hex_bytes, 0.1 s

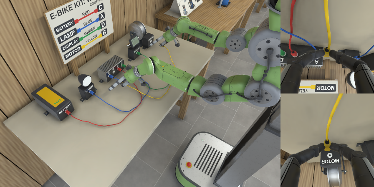R 148 782 1157, -41 79 46, -74 1 -67, 7, tips 18 -11 146, 18 12 146, -18 103 128, -18 -101 130. L -112 776 781, -66 69 31, -43 0 -90, 7, tips 18 10 145, 18 -13 145, -18 -104 128, -18 103 128. Base. Camera 1713, 0 75 66, 100 0 0

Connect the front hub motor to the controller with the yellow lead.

7B77E388079C80F780FFF8008008008008008008008008008008008007D173688D87580287DFFF800800800800800800800800800800800800800800800
